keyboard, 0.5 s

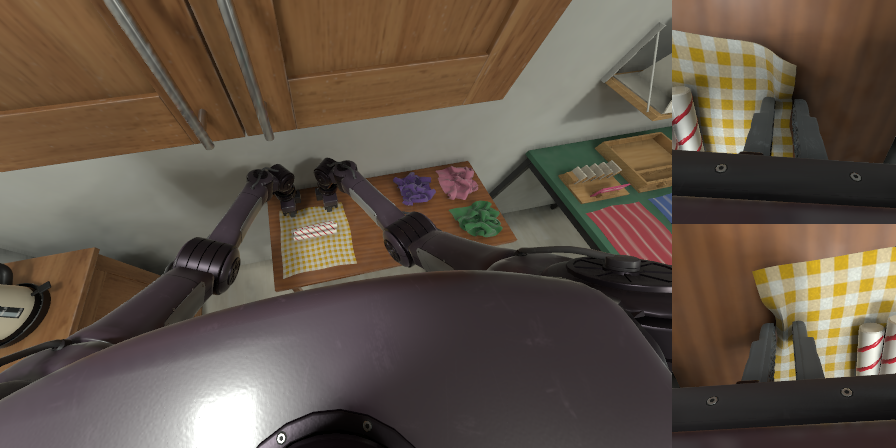R -27 755 458, 0 100 0, 21 0 -98, 14. L -168 755 433, 0 100 0, -20 0 98, 15. Base. Head -12 63. Camera 1529, 0 89 45, 100 0 0

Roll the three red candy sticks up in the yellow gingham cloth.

R> d1 s4 x6 L> d1 s4 x6
